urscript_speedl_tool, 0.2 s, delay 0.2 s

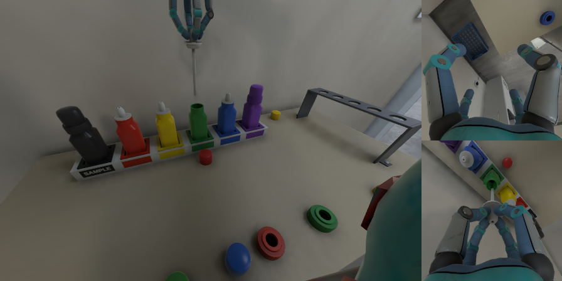R -40 6 408, -1 100 2, -94 0 -35, 11, tips 0 -11 122, 13 0 122, 0 14 122, -12 0 121. L -425 15 -57, 0 100 -1, 81 1 59, 100, tips 0 57 123, 57 0 123, 0 -57 123, -57 0 123. Base. Head -36 38. Camera 340, 0 62 79, 100 0 0

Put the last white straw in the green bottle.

speedl(in_tool([0.001, 0.000, 0.005, 0.00, 0.00, 0.00]), a=5) # right
rq_move(255) # right
set_thumb([0.000, 0.000, 0.000]) # right
set_index([0.000, 0.000, 0.000]) # right
set_middle([0.000, 0.000, 0.000]) # right
set_ring([0.000, 0.000, 0.000]) # right
speedl(in_tool([0.000, 0.000, 0.000, 0.00, 0.00, 0.00]), a=5) # left
rq_move(52) # left
set_thumb([0.000, 0.000, 0.000]) # left
set_index([0.000, 0.000, 0.000]) # left
set_middle([0.000, 0.000, 0.000]) # left
set_ring([0.000, 0.000, 0.000]) # left
set_base([0.000, 0.000, 0.00])
set_head([0.00, 0.00])
